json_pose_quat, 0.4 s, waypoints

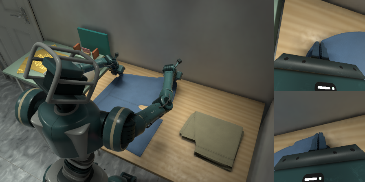R 753 -295 862, 62 -7 -78, -15 -99 -3, 4. L 702 83 845, 45 -9 -89, -16 -99 2, 5. Base. Camera -497 -535 1958, 66 28 -69, 33 -94 -6
{"right": {"position": [0.753, -0.295, 0.862], "rotation": [0.010, 0.940, -0.078, 0.331], "gripper": 0.004}, "left": {"position": [0.702, 0.083, 0.845], "rotation": [0.028, 0.969, -0.074, 0.235], "gripper": 0.005}, "base": [0.000, 0.000, 0.000]}

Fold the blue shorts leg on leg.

{"right": {"position": [0.741, -0.293, 0.906], "rotation": [0.016, 0.946, -0.042, 0.321], "gripper": 0.000}, "left": {"position": [0.694, 0.084, 0.872], "rotation": [0.028, 0.967, -0.112, 0.228], "gripper": 0.004}}
